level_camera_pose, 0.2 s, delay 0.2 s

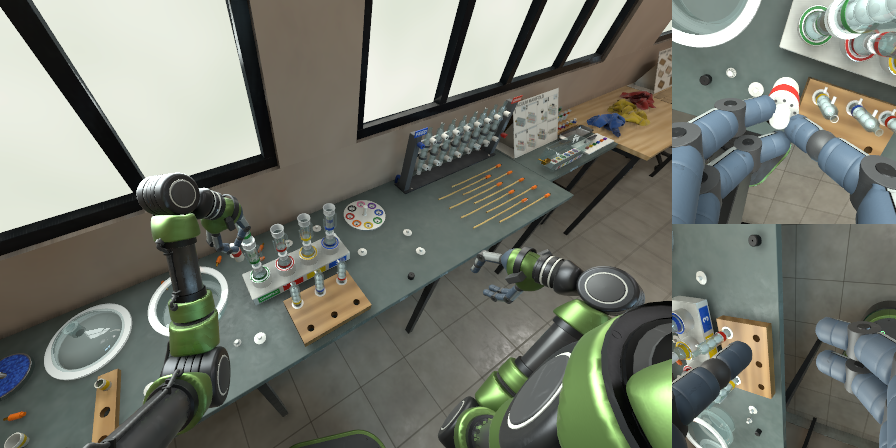R 359 583 351, -24 91 34, 52 41 -75, 41, tips 0 -29 145, 12 28 147, -12 28 147. L -257 549 432, -6 100 6, 73 0 69, 0, tips 0 9 145, 12 -14 147, -12 -3 145. Base. Camera 1691, 0 74 67, 100 0 0
R590646338476591534552541425041t500500500i500500500m500500500 L436637358494600506573500569000t500500500i500500500m500500500 B500500500

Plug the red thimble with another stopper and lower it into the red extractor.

Rt500499500 L454628383487599503583510554000t500496498i500507497m500499500
